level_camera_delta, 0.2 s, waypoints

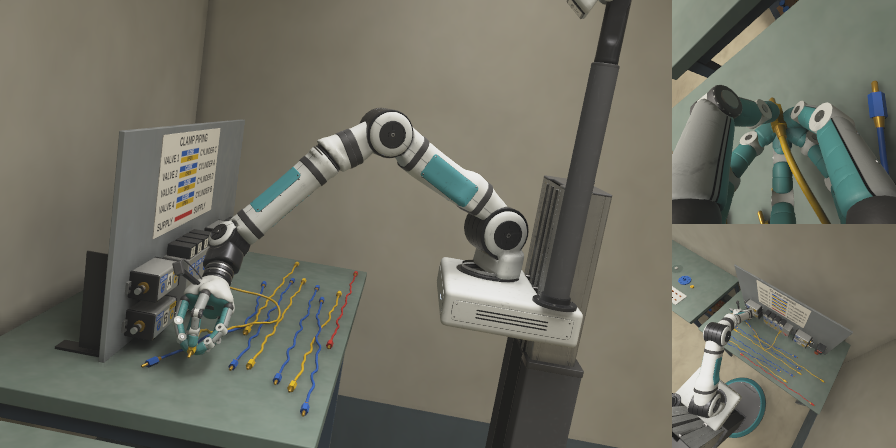R -194 508 1246, -7 66 -75, 7 75 66, 6, tips 0 -21 143, 10 -3 145, 4 5 142, -5 4 143, -10 -4 144. Base. Camera 565, 3 19 98, 99 -15 0

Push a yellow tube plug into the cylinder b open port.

R503486502502502500516t500521486i463512461m480473467r523472464l535514464 B500500500
